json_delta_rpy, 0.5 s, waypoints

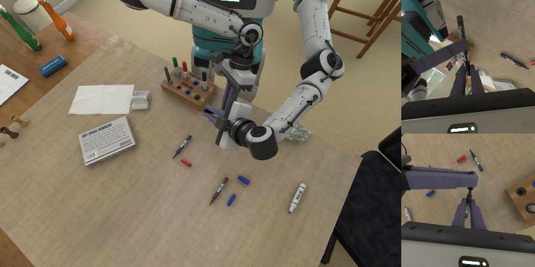R 440 68 977, 45 -13 -89, -79 -53 -32, 12. L 468 18 1011, -56 -61 -57, 78 -15 -61, 13. Camera 815 112 1598, -41 -16 -90, -23 97 -7

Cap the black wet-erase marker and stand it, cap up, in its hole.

{"right": {"position": {"x": 4.0, "y": -11.0, "z": 8.2}, "rotation": {"roll": 0.3, "pitch": 0.4, "yaw": -0.5}, "grip": 0.00}, "left": {"position": {"x": -4.9, "y": 11.0, "z": -7.6}, "grip": 0.00}}
